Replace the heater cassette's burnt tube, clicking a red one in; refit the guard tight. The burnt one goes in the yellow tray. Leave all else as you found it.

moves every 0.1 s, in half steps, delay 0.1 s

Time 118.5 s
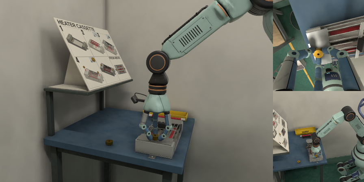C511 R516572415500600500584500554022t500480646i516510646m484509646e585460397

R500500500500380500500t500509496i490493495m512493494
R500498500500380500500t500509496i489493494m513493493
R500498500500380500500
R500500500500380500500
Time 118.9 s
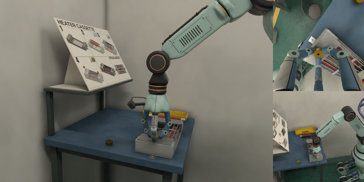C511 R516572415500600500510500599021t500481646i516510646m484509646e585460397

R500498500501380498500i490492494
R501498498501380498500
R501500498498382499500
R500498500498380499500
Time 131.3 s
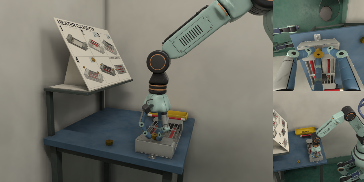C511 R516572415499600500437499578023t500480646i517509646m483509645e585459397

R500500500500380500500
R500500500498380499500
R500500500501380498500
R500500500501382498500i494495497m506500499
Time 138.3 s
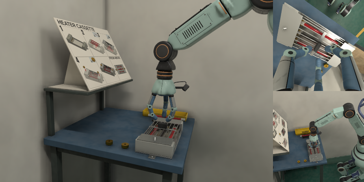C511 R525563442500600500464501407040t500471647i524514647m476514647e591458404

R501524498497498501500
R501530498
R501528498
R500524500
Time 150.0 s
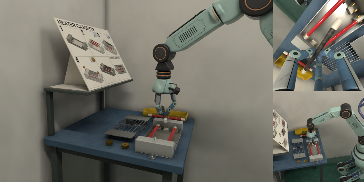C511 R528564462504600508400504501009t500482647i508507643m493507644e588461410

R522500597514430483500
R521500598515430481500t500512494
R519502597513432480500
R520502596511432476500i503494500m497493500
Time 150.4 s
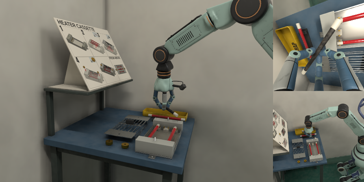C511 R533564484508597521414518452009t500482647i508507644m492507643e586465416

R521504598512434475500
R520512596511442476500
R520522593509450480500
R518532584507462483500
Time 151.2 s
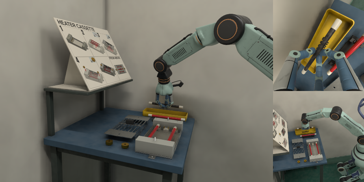C511 R541572519515592537466540415010t500482647i508507644m492507644e582480433

hold
R500500500502500501500
hold
hold
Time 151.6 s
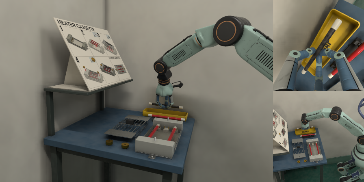C511 R541573521515591538468541415010t500482647i508507644m492507644e582481434

R500516500
R500532500500498500500
R500538500
R501538498
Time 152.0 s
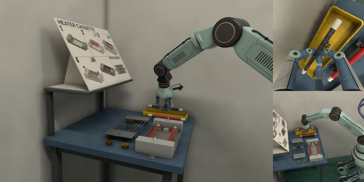C511 R541578521514591538468541414010t500482647i508507644m492507644e581482435

R501532498
R498526499
R498514499
R500506500
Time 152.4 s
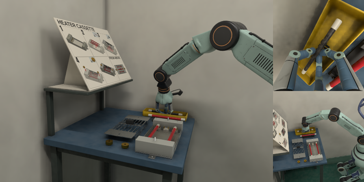C511 R541584520514591538468541414010t500482647i508507644m492507644e580485436

hold
R500500500499500502500
hold
hold
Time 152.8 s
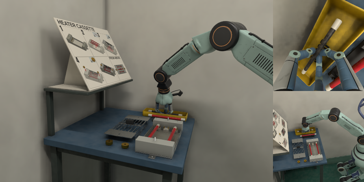C511 R541584520514592538468540414010t500482647i508507644m492507644e580485437

R500498500t500509496i501497500m499497500
Rt500503499i501498500m499498500
R500498500t500499500i501500500m499500500
R500496500t500497500i503501500m497501500
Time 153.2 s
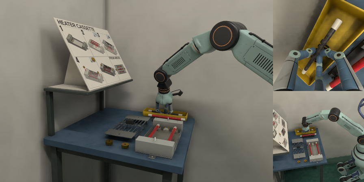C511 R541584520514592538468540414011t500482647i508508644m492507644e580485436

R500480500t500495499i505502500m495502500
R501462498t500495499i510504501m490504501
R499440487501500498500t500497500i509503502m491503502
R495430472503500499500i508503502m492503502
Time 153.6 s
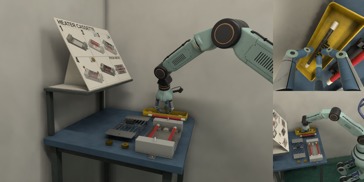C511 R541578520514592538468540414023t500476646i514510644m486510644e581483435

R490454440504500498500
R488490415505500496500t500499500i504501501m496502501
R486510406505502496500
R488516415504502498500
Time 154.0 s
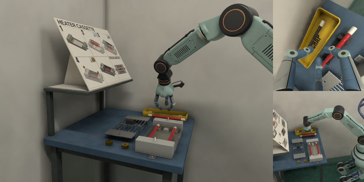C511 R539571506515590541469544416032t500475647i520512646m480512646e583474426

R489514437t500499500i502501500
R492510458501500498500
R497504479
R500502493
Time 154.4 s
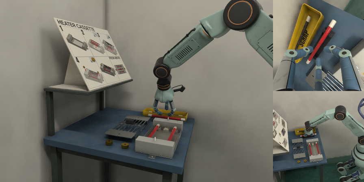C511 R537573493516589543469546417035t500474647i522513646m478513646e582470419

hold
hold
hold
R503512507
R505526513t500501500i499500500m501499500
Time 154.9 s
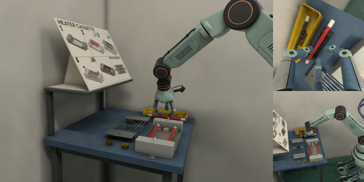C511 R537574493516589543469546417035t500474647i523513646m478513646e582470419

R507532514m500499500
R505530513502500501500
R505528513m499500500
R504522512t500499500
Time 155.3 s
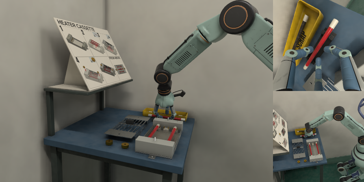C511 R538580496516589543469546417034t500475647i522513646m479512646e580473422

R503512507
hold
hold
hold
Rt500506500i496497500m505497500
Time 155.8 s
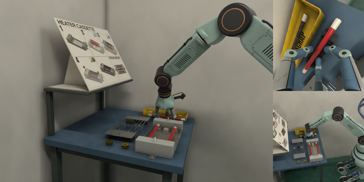C511 R539583498516589543469546417035t500474647i522513646m478512646e580474423

Rt500512500i490494500m510494500
Rm510494500
Rt500503499i496497499m504498499
Rt500504497i495496496m506496496
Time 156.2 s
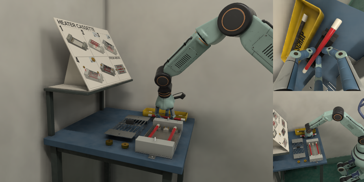C511 R539583498516589544469546417019t500482648i515509647m485509647e580474423

Rt500507495i492495494m508495494
R500498500
R500484500t500508497i493495497m507495496
R500470500
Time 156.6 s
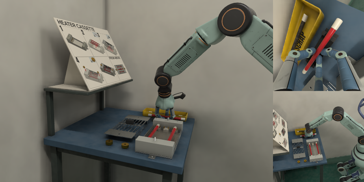C511 R539582498516589543469546417014t500483646i511508644m489508644e580474423

R500464500
R500468500
R500482500
hold
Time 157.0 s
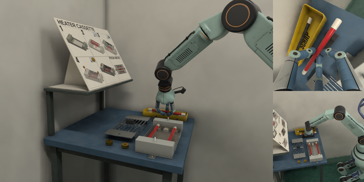C511 R539575497516589544469546417012t500483646i510508644m490508644e582471421

hold
R499482494499502502500
R496462485499508504500
R489452463495524514500
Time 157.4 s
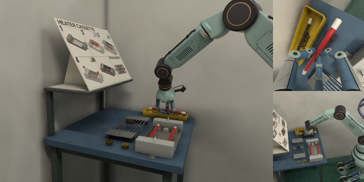C511 R539573497516589543467546417012t500483646i510508644m490508644e582470420

R484456441492542523500
R480470426490556529500
R478488418489564531500
R479498416485566529500
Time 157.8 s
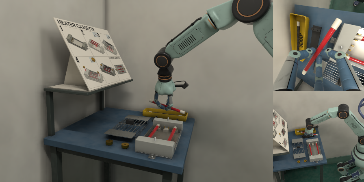C511 R535565483512593533435533432012t500483646i510508644m490508644e586465415

R478500415484568528500
R477502417483570525500
R478502415481572521500
R478500415480572518500
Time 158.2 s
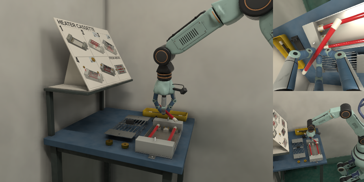C511 R530565465507598518405512472012t500483646i509508644m490508644e588462410

R478502418480570515500
R481518424479566513500
R483534436482558509500
R488540461487538505500
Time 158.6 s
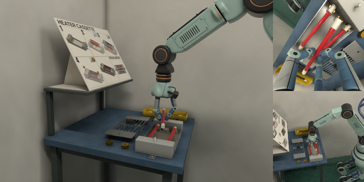C511 R526567448501600503402501521012t500483646i509508644m490508644e589460407

R495536479492520504500
R497522493496508502500
hold
hold
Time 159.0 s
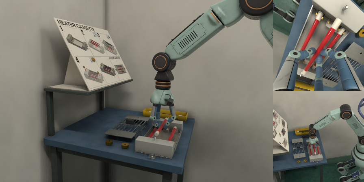C511 R524574443499600498406500535012t500483646i509508644m490508644e586462407

hold
hold
R503512499500502500500
R506524499
R503526499
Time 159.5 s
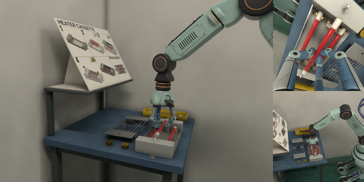C511 R525575443499600497406500535012t500483646i509508644m490508644e586462408

R501524498
R500520500
R500514500
R500510500
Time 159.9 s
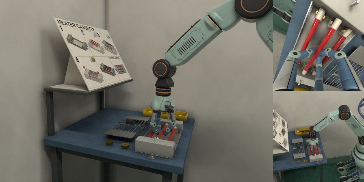C511 R525580443499600497406500535012t500483646i509508644m490508644e584463409

R500510500
R500512500
R500512500
hold
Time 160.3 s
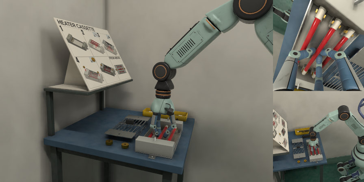C511 R525582443499600498406500535011t500483646i509508644m491508643e583464409

hold
hold
R501498498t500506498i499497499m501497500
R501492498t500505498i500497500m500497500
Rt500504498i501498500m500497500
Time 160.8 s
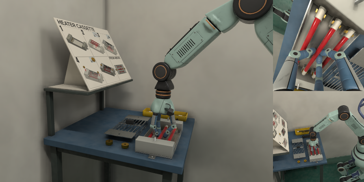C511 R525582443499600498406500535011t500483646i508508644m491508644e583464409

Rt500504498i501498500m500497500
Ri502498500m499498500
R500496500t500504499
hold
Rt500503499m499498500
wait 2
Rt500503498i502498500m498498500
R500500500t500500499i505500501m495500501
Rt500497500i508502502m492502502
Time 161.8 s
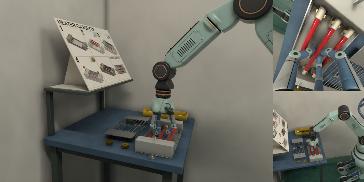C511 R525582443499600498406500535014t500482647i511509645m489509645e583464409

R501496498t500496500i508502502m492502502
R501482498500494500500i506502501m494502501
R499464502501486498500
R489444509503466499500t500499500
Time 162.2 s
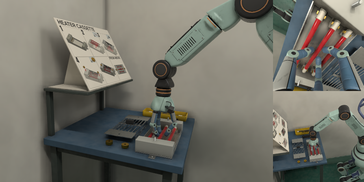C511 R525579443499600498405500532027t500478647i519511647m481511647e584464409

R475436519503444499500t500498500i502501500m498501500
R460454531503426499500
R448478542503416499500t500497500i503502500m498502500
R440494549501410498500
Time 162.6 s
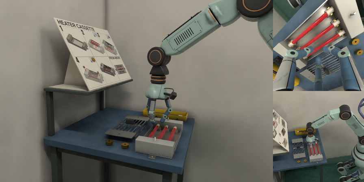C511 R518568448500600500401500487031t500476647i520512647m480512647e585463408

R439500548500410500500t500497500i503502500m497502500
R438502550499408502500m498501500
R439504548502412501500t500498500i502501500m497501500
R438508550502422501500
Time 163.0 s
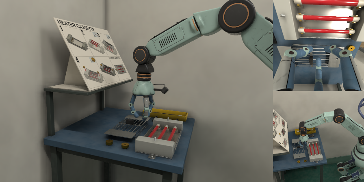C511 R505568459500600499431500428037t500473647i523513647m477513647e575473415

R439510548500438500500
R452510540500460500500
R469510525501484503500
R485506512501496503500
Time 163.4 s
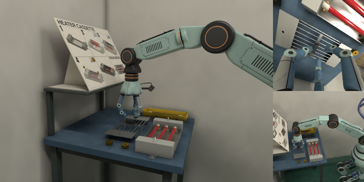C511 R493570468501600499464500407040t500472647i524514647m476514647e566488422

R495502504
R499500502502500501500
R500500500
hold
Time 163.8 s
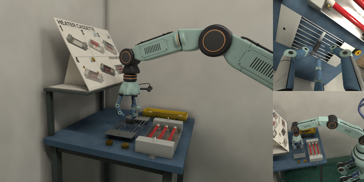C511 R492570469500600500464500407040t500472647i524514647m476514647e564491423

hold
hold
R502512501500498500500
R502522501
R502528501500498500500
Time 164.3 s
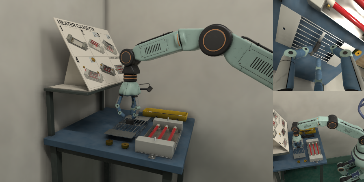C511 R492571469500600500465500406040t500472647i524514647m475514647e564491423

R501528498
R500524500500498500500
R500518500
R500510500
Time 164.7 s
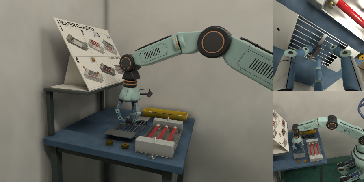C511 R493577469500600500466500406040t500472647i524514647m475514647e564492424

R500504500
hold
hold
Rt500507500i495497500m505497500
Rt500503499i498499499m502499499
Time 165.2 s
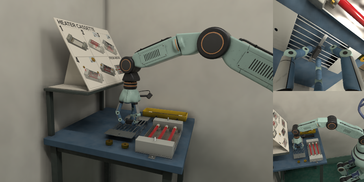C511 R493578469500600500466500406040t500472647i524514647m475514647e564493424

Rt500505498i494496498m507496498
Rt500505500i496498500m504498500
Rt500503501i496498501
Rt500503501m502499501
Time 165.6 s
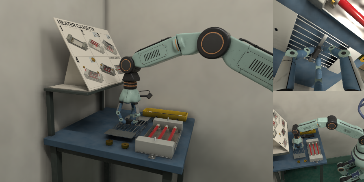C511 R493578469500600500466500406028t500478646i519511645m481511646e564493424

Rt500499500i496498500m504498500
Ri496498500m504498500
Rt500503499i497498499m503499499
Rt500508498i494496497m506497497
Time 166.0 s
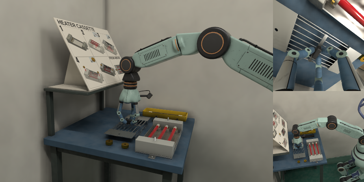C511 R493578469500600500466500406022t500479647i516509647m484509646e564493424

Rt500509497i494496496m506497496
Rm505497497
R500496500
R500486500i497496498m502497499
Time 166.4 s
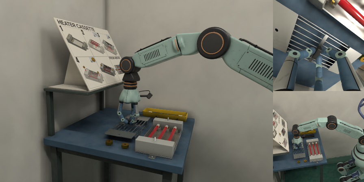C511 R493578469500600500466500406015t500482646i512508645m488508644e564493424

R500474500
R500468500
R500470500
R500482500i498496499m501496499
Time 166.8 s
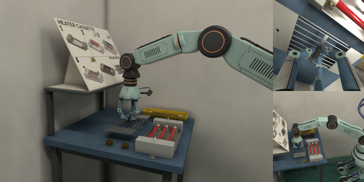C511 R493574469500600500466500406015t500482646i512508645m489508644e564491423

hold
hold
R504486498i497496498m503497499
R510470492
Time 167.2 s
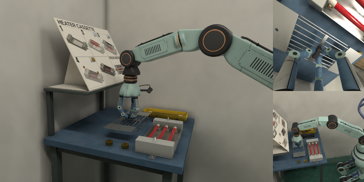C511 R493572469500600500466500406015t500482646i512508645m488508645e564491423

R522460481
R536458469
R551472457500502500500
R561490449
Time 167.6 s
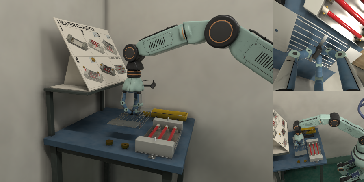C511 R497565465500600500466500406014t500482646i511508645m489508645e569482420

R565498447
R565498447503500499500
R563498446
R563498446500502500500
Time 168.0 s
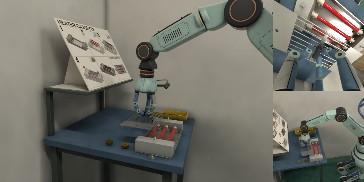C511 R511564454499600501465501406014t500482646i511508645m489508645e580467411

R558502450
R550508459
R532514474501500498500
R517516485
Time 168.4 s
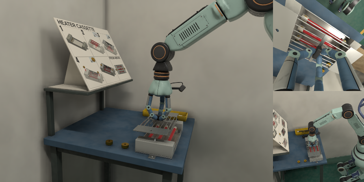C511 R523565443499600502464501407014t500482646i511508645m489508645e590459405

R506510494
hold
R500500500
hold
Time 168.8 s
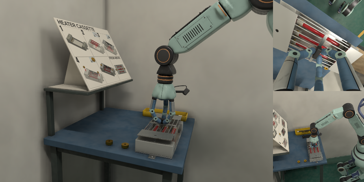C511 R525567442499600502465502407014t500482646i511508645m489508645e591458404

hold
hold
hold
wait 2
R502500501499502502500
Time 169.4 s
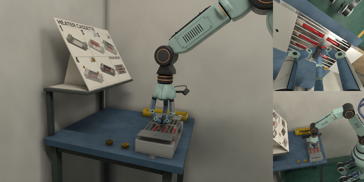C511 R525567441499600502465502407014t500482646i511508645m489508645e590458404

R502502501i497497498m501496498
R502504501
R500508500
R500508500
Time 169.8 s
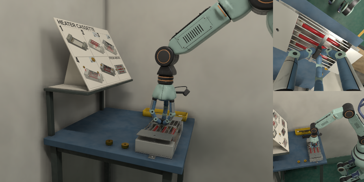C511 R526568442499600502464501407014t500482646i511508645m489508644e590458404

R500508500
R500510500
R500510500i499496499
hold
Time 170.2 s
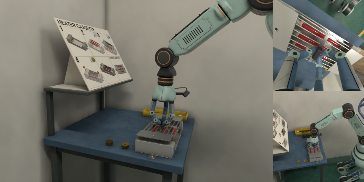C511 R525569442498600502464501407013t500483646i510509644m489508644e590459404

hold
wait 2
Ri501495500
hold
hold
